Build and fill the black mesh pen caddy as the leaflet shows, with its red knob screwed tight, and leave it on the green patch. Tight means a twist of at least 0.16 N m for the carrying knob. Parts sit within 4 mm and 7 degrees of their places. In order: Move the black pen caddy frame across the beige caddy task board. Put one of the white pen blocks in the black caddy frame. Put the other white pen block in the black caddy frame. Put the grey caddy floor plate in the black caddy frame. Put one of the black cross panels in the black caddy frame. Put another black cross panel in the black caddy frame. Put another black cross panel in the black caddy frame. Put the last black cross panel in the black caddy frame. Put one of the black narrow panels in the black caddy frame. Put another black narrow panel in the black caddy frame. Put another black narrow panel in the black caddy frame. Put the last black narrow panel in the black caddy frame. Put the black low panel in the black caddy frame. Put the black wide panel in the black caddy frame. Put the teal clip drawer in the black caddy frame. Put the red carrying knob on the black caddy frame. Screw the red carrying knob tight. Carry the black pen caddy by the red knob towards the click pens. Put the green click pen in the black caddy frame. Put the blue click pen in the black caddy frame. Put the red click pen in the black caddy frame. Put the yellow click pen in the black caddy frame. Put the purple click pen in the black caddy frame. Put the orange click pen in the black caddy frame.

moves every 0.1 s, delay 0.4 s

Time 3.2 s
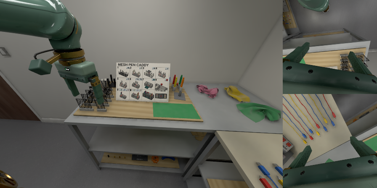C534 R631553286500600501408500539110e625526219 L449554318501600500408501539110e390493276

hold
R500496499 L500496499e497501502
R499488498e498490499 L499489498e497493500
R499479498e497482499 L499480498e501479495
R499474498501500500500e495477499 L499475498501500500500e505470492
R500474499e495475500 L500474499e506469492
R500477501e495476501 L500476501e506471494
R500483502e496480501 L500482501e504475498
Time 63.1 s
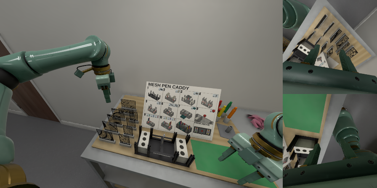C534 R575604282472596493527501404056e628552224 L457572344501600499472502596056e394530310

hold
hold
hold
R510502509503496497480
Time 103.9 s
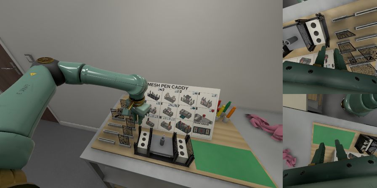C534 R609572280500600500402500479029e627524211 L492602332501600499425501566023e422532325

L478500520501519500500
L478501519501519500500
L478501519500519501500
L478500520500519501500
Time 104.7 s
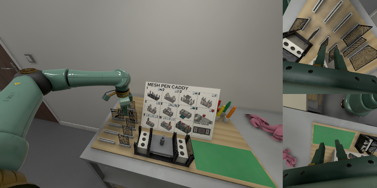C534 R609572280500600500402500479029e627524211 L472603350500600499476501597023e406540321

L478501519500519500500
L483506515500515500500
L488510510500510500500
L494508505501505501500
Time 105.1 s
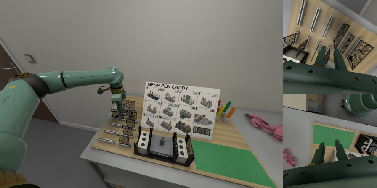C534 R609572280500600500402500479029e627524211 L462603359500600499504501600023e402543319

hold
hold
L500499499500500500500
L500502499
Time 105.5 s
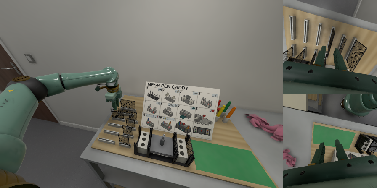C534 R609572280500600500402500479029e627524211 L457606364500600499520501598023e401545318

L500512500500500499500
L500522499
L500524499
L500519499
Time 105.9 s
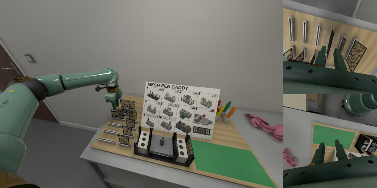C534 R609572280500600500402500479029e627524211 L457607364500600500521501598023e401545318

L500510500
hold
hold
L500499499500500500477
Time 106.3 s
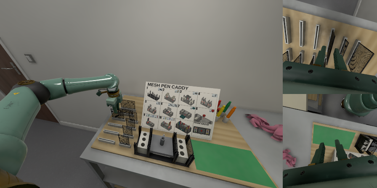C534 R609572280500600500402500479029e627524211 L457615364500600499521501598023e401549318

hold
hold
hold
hold
hold
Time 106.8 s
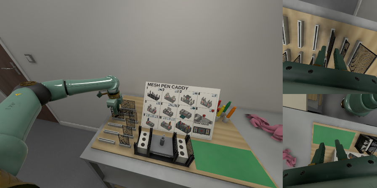C534 R609572280500600500402500479029e627524211 L457617364500600499521500598015e402550318

L500485500
L500470499
L501459496500497500500
L503457491500493500500
L506464484500487500500
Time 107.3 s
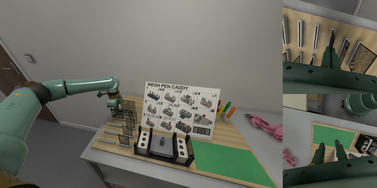C534 R609572280500600500402500479029e627524211 L457615364501600499521500598002e401549318

L509473478500483500500
L510478475500481500500
L510479475499480500500
L510480475499480500500
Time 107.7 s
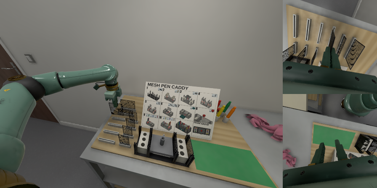C534 R609572280500600500402500479029e627524211 L458600362501600500514500599002e400544317

L511481475499480500500
L512483476500480500500
L512486477500480500500
L514491478499480500500e505485500
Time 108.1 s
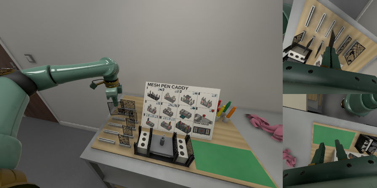C534 R609572280500600500402500479029e627524211 L462590352501600500486500599002e398538316

L515494479499480500500
L516497479500480500500
L516498480500480500500
L516498480500480499500
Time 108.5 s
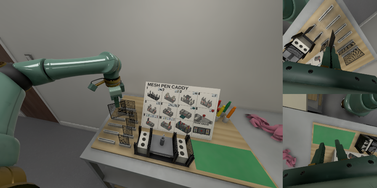C534 R609572280500600500402500479029e627524211 L467584342501600501458500591002e399533315

L516498480500480499500
L516498480500481500500
L516498481499481500500
L517499482499480499500
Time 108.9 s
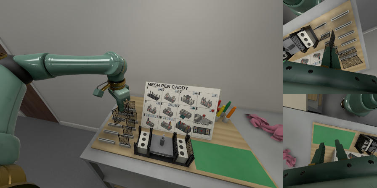C534 R609572280500600500402500479029e627524211 L474583333500600500433500575002e402527316

L518501483500480499500
L523505486500480500500
L527510491500481500500
L524516495500486500500
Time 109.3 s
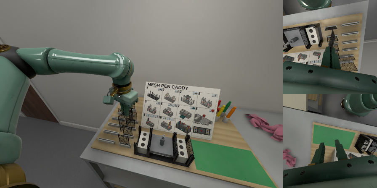C534 R609572280500600500402500479029e627524211 L481582325500600500415500553002e408522317

L516518497500491499500
L507512499
L501505500
hold
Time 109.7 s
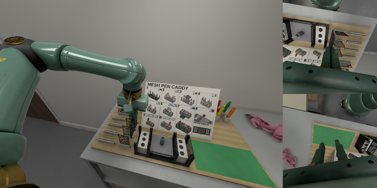C534 R609572280500600500402500479029e627524211 L491587320499600500403499525002e420518321

hold
L499503501
L498507502500499499500
L499512502
